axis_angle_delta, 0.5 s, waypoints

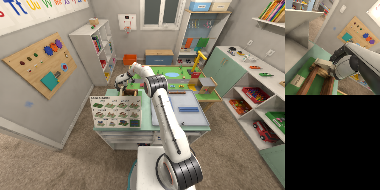R 720 375 151, 1 12 -99, 2 99 12, 17, tips 21 48 177, 34 85 178, 9 86 178, -14 61 80, -31 59 72. Base. Head 0 48. Camera 22 158 842, 67 0 -74, 0 -100 0

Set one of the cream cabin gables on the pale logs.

position: 0.0 -0.1 -1.4; rotation: -0.05 0.90 0.43 1.2; gripper: 0.2; thumb: 0.1 1.7 -0.5; index: -0.2 -0.7 -0.2; middle: -0.1 -0.9 -0.4; ring: 0.0 0.0 0.0; little: 0.1 0.0 0.1
base: 0.0 0.0 0.0
head: -0.1 0.0
